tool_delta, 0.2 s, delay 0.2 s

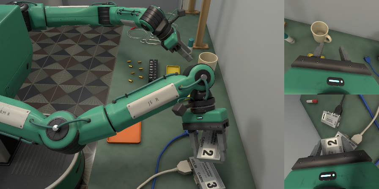R 185 561 369, 17 77 -62, -75 51 42, 65. L 190 552 833, 73 68 -9, -5 -8 -100, 54. Camera 696, 1 68 73, 100 -1 0

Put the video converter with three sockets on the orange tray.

R501529490498502492490 L505488499500500500500
